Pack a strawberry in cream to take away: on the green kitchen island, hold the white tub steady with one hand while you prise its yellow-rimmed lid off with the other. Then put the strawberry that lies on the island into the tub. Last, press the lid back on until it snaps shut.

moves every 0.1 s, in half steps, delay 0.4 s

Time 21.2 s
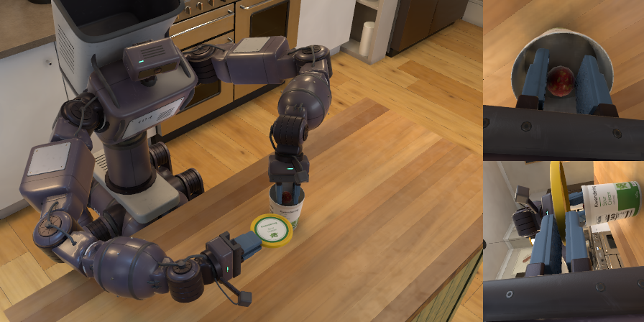C541 R513719436580500560500600500009e399732446 L533731477501594466400500497030e556691577

R500500504 L500440500498500500500
R496502526 L496430502492492499500
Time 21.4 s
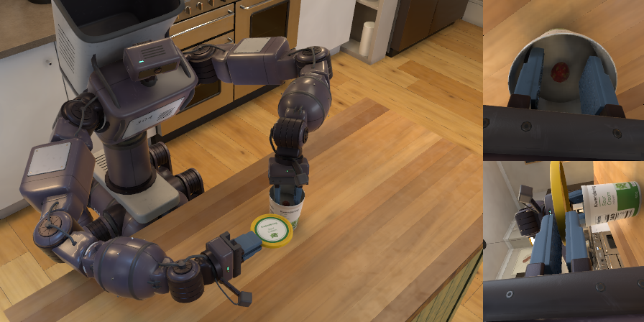C541 R513720436580500560500600500009e399732446 L533732477501594466400500497039e556691576

R493506552 L493440505486484497500
R492510568 L491460507480476494500
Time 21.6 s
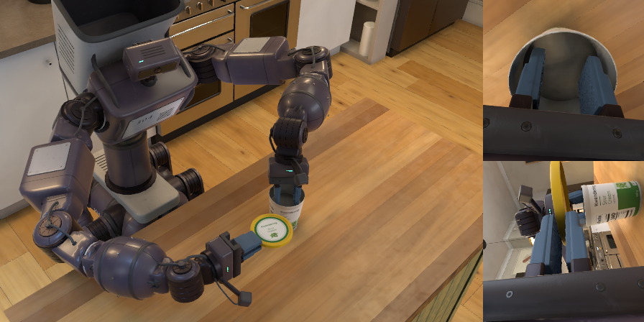C541 R513720436580500560500600500009e399732446 L533731477501594466400500497037e556691577

R489510573 L491474507476472494500
R491512575 L491482509474472496500
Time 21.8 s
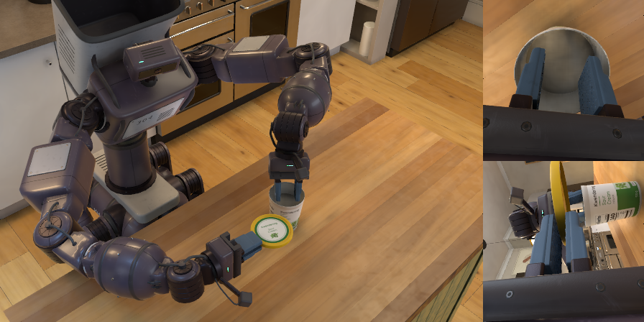C541 R513720436580500560500600500009e399732446 L533725477501594465400500497037e555688577

R495510572 L491480509474472496500
R506510563 L491482507476472494500
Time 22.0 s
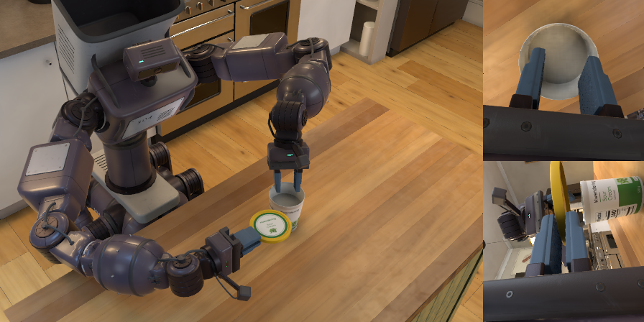C541 R512720441580500560500600500009e396733446 L532719477504592461400501492037e554685579

R515510552 L491482507478474494500
R522510538 L493486505482480496500
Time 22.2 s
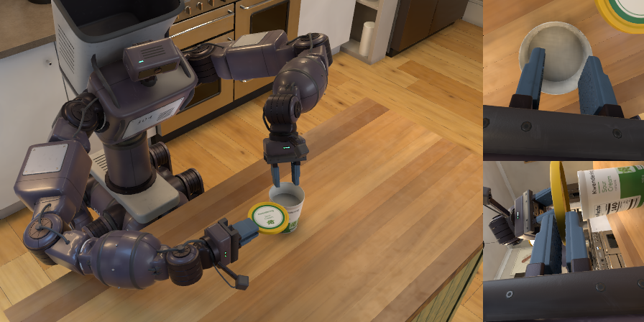C541 R511721449580500560500600500009e392734446 L531716478511588454402502481037e555683581

R524506526 L495492506486486497500
R517504512 L498496502e496490502
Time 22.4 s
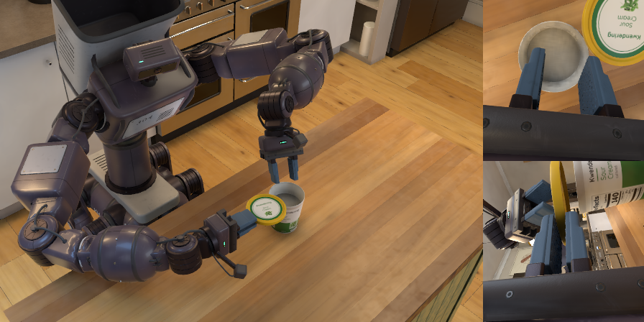C541 R510722457580500560500600500009e389735446 L530714479517583447404502471037e555681584

L500498500498498500500
hold
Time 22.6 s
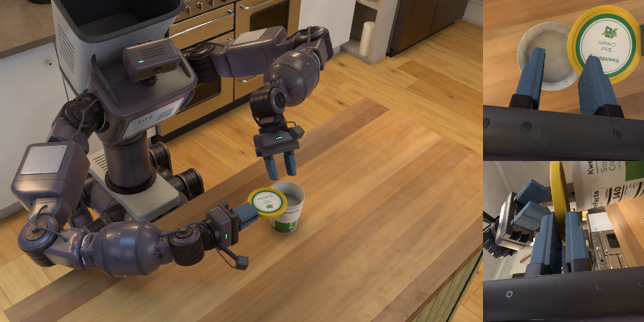C541 R512723462580500560500600500009e390736446 L529712480525578443408501462037e555680585

hold
L500502500
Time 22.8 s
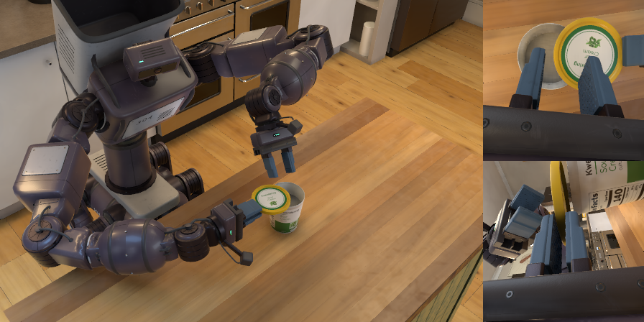C541 R514724465580500560500600500009e392736447 L529711480529575440410500457037e555679585

hold
hold
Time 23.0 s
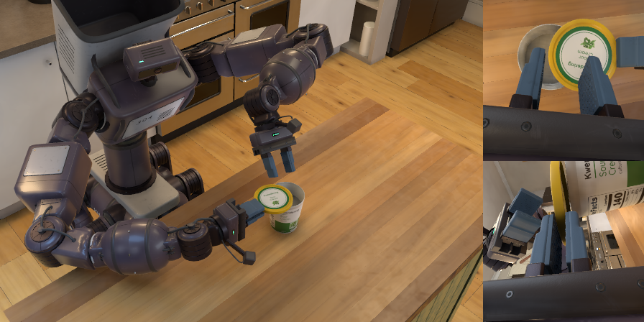C541 R515724466580500560500600500009e393736447 L529710480530574440410500456037e555678586

hold
L500502500
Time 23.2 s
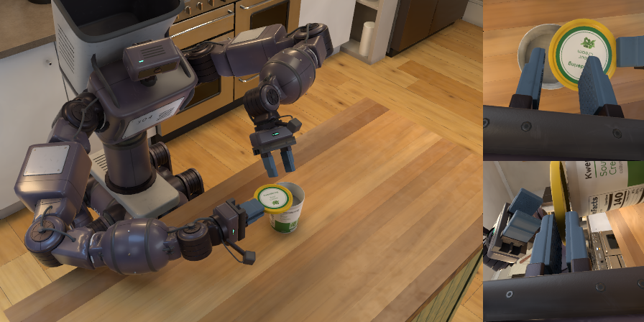C541 R515724466580500560500600500009e393736447 L529710480530574440410500456037e555678586

hold
hold
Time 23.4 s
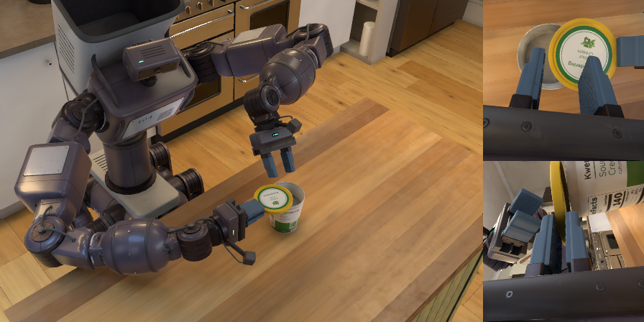C541 R515724466580500560500600500009e393736447 L529711480530574440410500456037e555678586

hold
R515500511 L506504497
R530500523 L513510491
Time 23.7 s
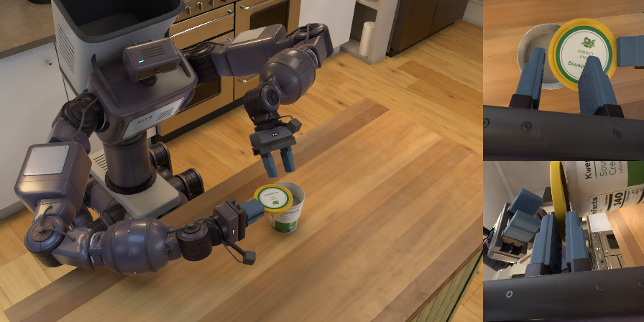C541 R515724466580500560500600500009e393736447 L529711480530574440410500456037e555678586

R538500528 L519514486
R534500523 L520514484
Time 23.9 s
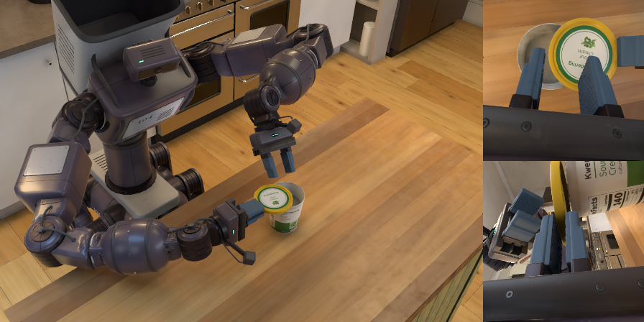C541 R515724466580500560500600500009e393736447 L529711480530574440410500456037e555678586

R524500518 L515512485
R517502514 L513512489
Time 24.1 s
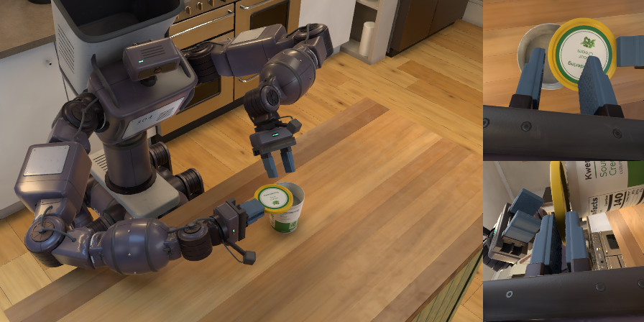C541 R516724466580500560500600500009e394736447 L529711480530574440410500456037e555678586

R508508505 L511510491
R502510500500500500515 L509506493
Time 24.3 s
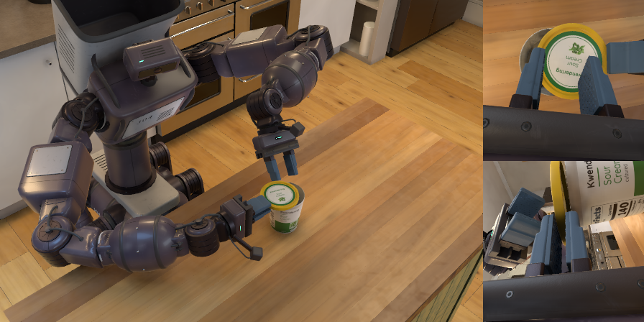C541 R520725469580500560500600500009e398737447 L531713479530574440410500456037e555680585

R500508500 L504502496
hold
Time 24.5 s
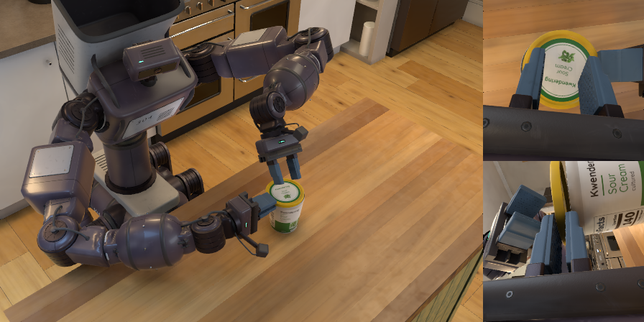C541 R523724471580500560500600500009e400736447 L533714477530574440410500456037e555681584

L500502500
hold
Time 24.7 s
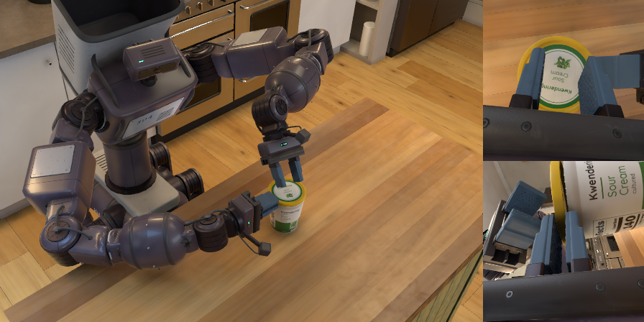C541 R524725472580500560500600500009e401737448 L534715476530574440410500456037e556682584

hold
R498500500 L500500500
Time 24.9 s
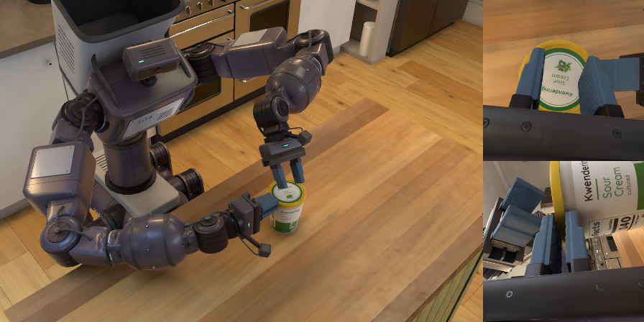C541 R524726472580500560500600499009e401737448 L535715476530574440410500456037e556682584

R485500489 L500514500
R468496475 L500530500
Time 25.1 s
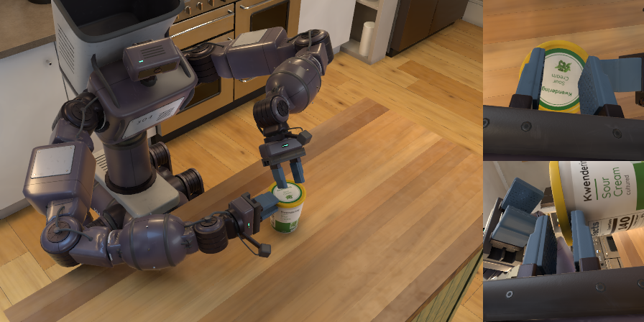C541 R524726472580500560500600500023e401738448 L535715476530574440410500456037e556682583

R448488459e449484491 L500532498
R434476452500500500540 L500520500
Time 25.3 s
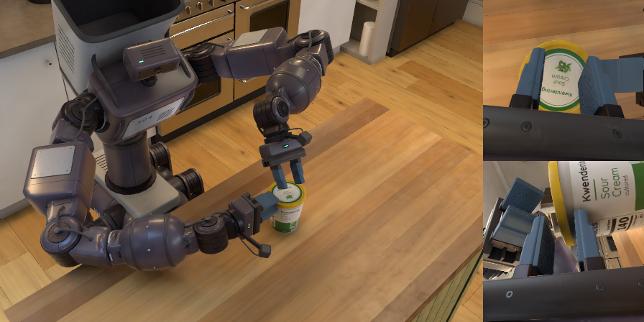C541 R524726472580500560500600500024e401738448 L535716476530574440410500456037e556682583

R430470451500500500540 L500514502
R434474454500500500540 L500516502
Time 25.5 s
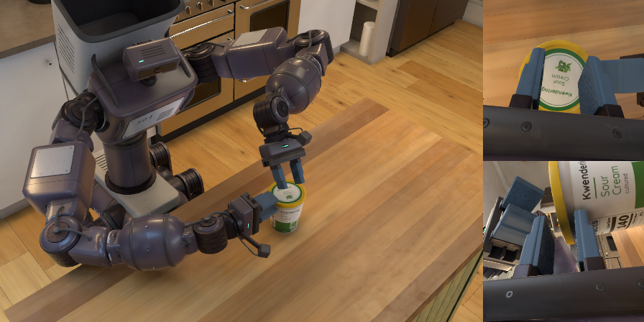C541 R523726471580500560500600500024e400738448 L535716476530574440410500456037e556682583

R449480461500500500540 L502520500e500502498
R465488471502500500540 L502526500
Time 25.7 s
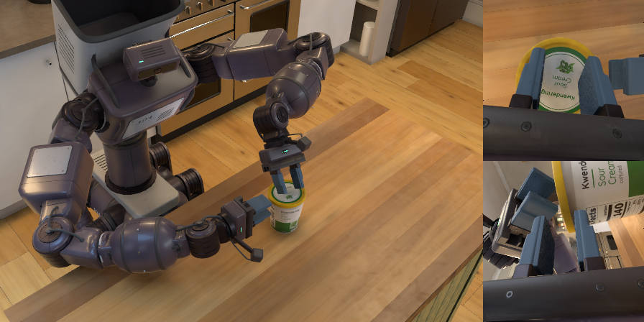C541 R518725467580500560500600500024e395736447 L535720475530574440410500456037e556684583

R483492484500498500540 L502532500
R497498494500500500530 L502536500
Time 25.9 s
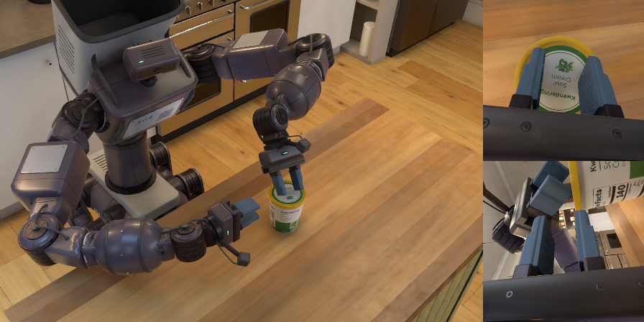C541 R510722462580500560500600500024e388734446 L535721476530574439410500456037e557685583

R502498498500500500500
hold
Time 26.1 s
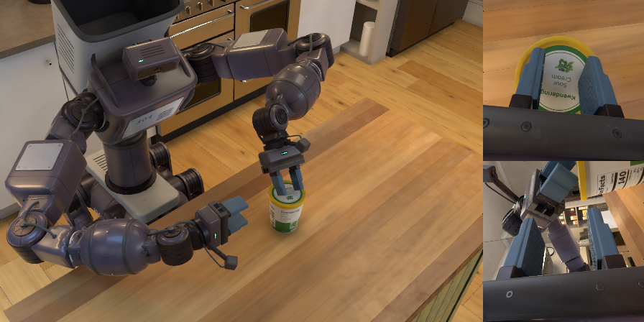C541 R504719458580500560500600500052e383732446 L535721476530573439410500456037e557684583

hold
hold
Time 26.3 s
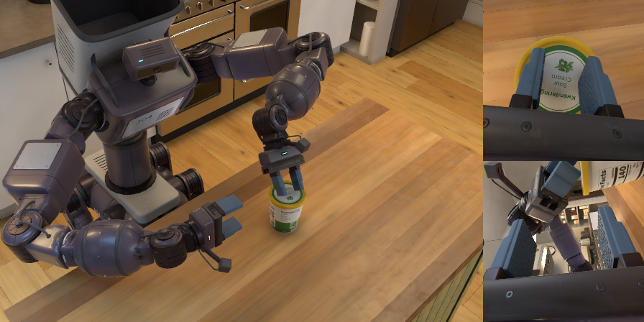C541 R502719456580500560500600500064e382732446 L535721476530573438410500456037e557684583

hold
hold
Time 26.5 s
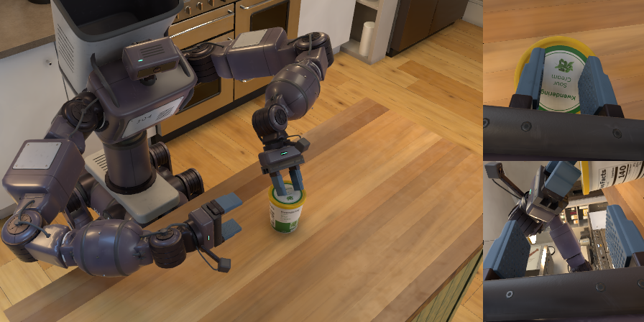C541 R502719456580500560500600500085e381732446 L535721476531572438410500456037e557685583

hold
hold
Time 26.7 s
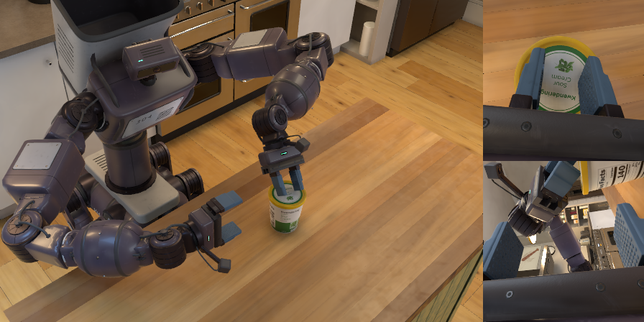C541 R502719456580500560500600500094e382732446 L535721476531572438410500456037e557685583

R504494496
R506494497
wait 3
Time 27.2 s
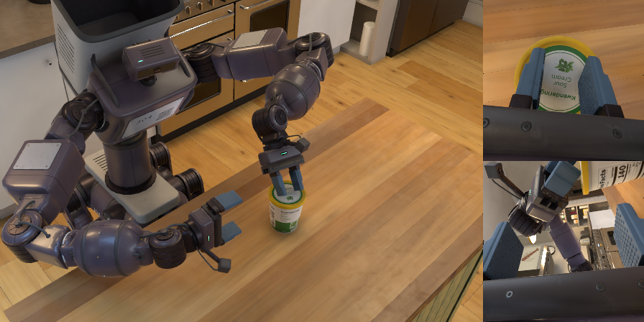C541 R502719456580500560500600500094e382732446 L535721476531572438410500456037e557685583

L500516500
L500494500506500503540
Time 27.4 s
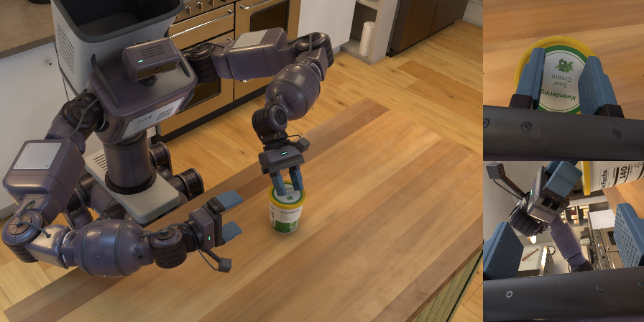C541 R502718456580500560500600500094e382732446 L535721476531572438410500456037e557685583

L498470504502500502540
L493444513496500500540
L481430534490500495540e497462534
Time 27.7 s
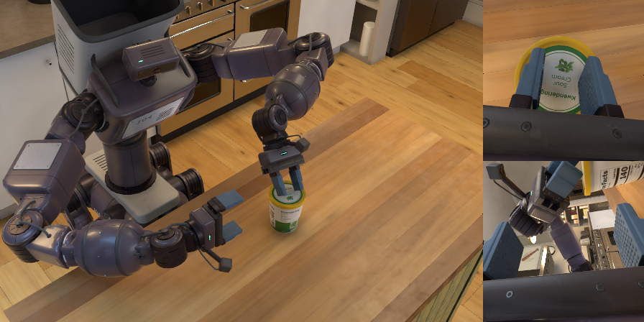C541 R502718456580500560500600500094e382732446 L535721476531572438410500456037e557685583

L475436550487500493540e500462546
L477446552485500493532
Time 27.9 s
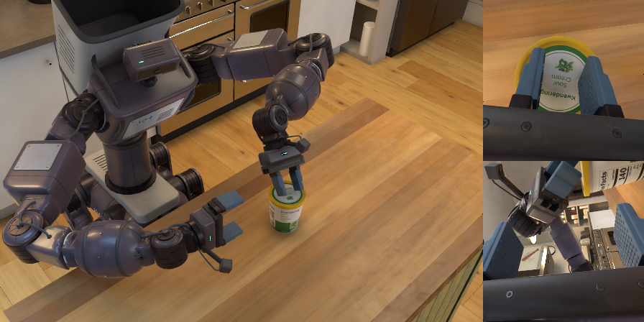C541 R503719455580500560500600500094e382732446 L535721476530574439410500456037e557685583

L480454546485500493500
L483464535488500495500
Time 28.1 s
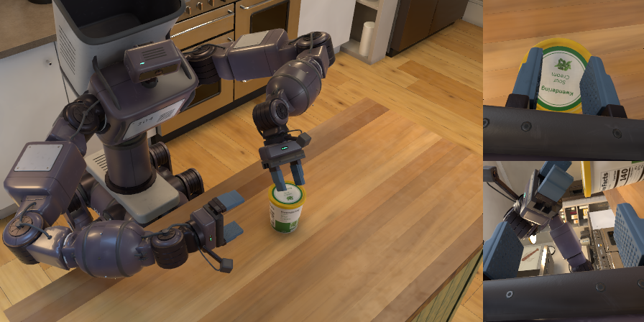C541 R503717455580500560500600500094e382731445 L534715477530573438410500456048e557682585

L488474523492500497500
L495490512496500498500
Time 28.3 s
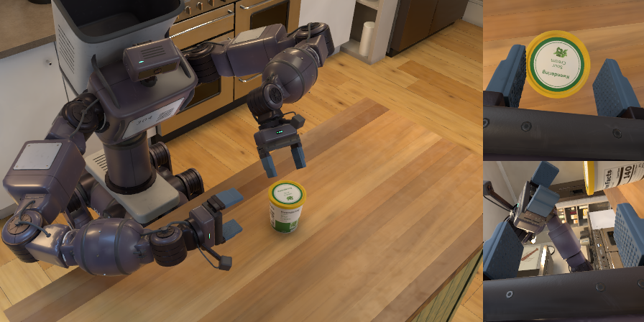C541 R502717456580500560500600500094e382731446 L531708482532568435410500456076e556678590

hold
hold
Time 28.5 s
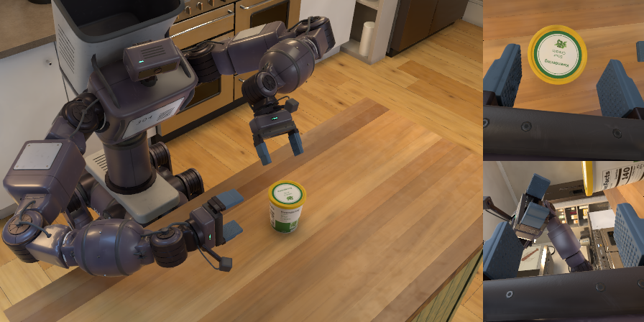C541 R502717456580500560500600500094e382731446 L529702487534563431410500456085e557676595

hold
hold
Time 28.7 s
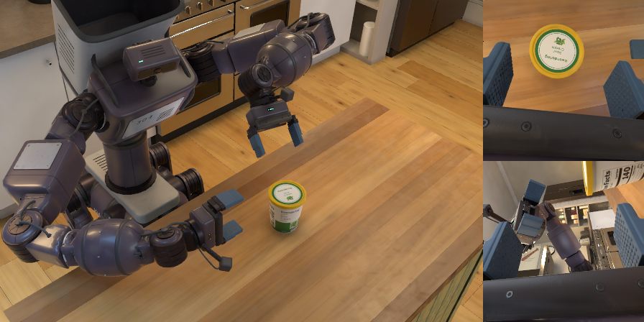C541 R502717456580500560500600500094e382731446 L528699490535561429410500456094e557675597

hold
hold
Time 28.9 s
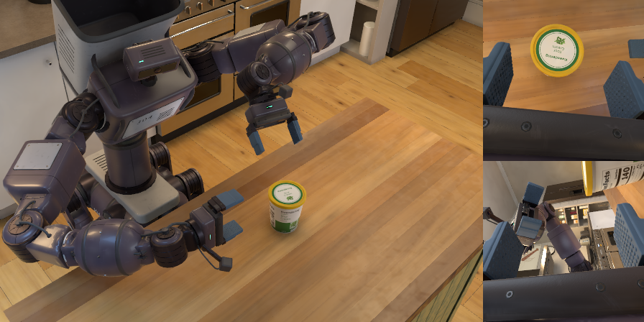C541 R503717456580500560500600500094e382731446 L527698491536560428410500456094e557675598

L502506498
hold
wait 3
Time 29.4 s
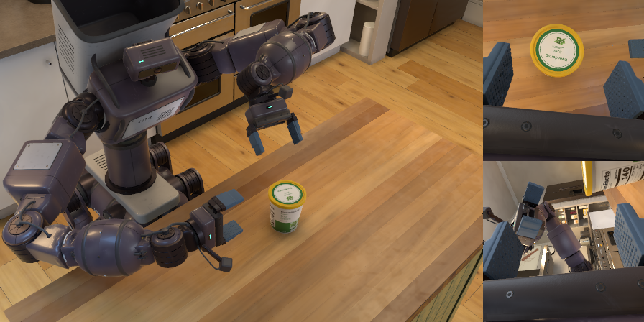C541 R503718456580500560500600500094e382731446 L527698491536560428410500456094e557675597

hold
hold
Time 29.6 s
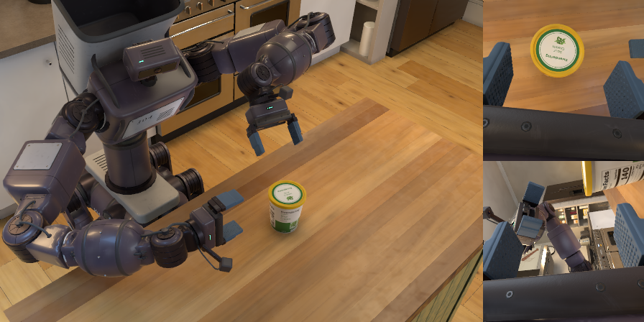C541 R503718455580500560500600500094e382731446 L528699490535560428410500456094e557675597

hold
hold
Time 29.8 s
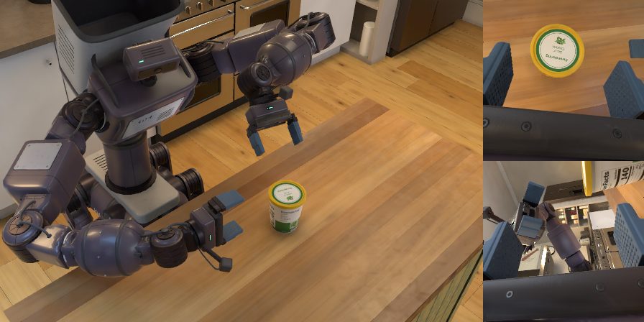C541 R503718455580500560500600500094e382731446 L528699490535560428410500456094e557675597

hold
hold
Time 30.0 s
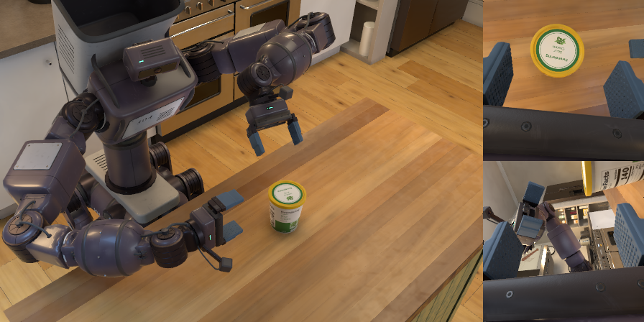C541 R503718455580500560500600500094e382731446 L528699490535560428410500456094e557675597

hold
R500502500
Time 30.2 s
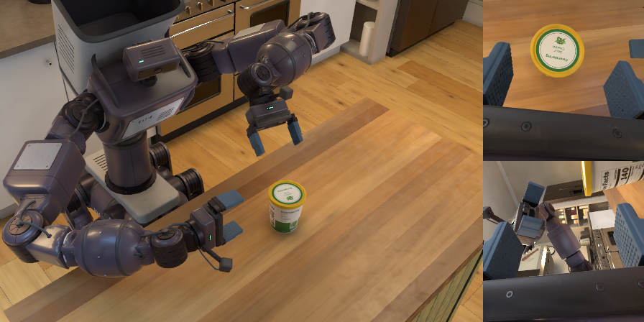C541 R503718455580500560500600500094e382731446 L528699490535560428410500456094e557675597

done
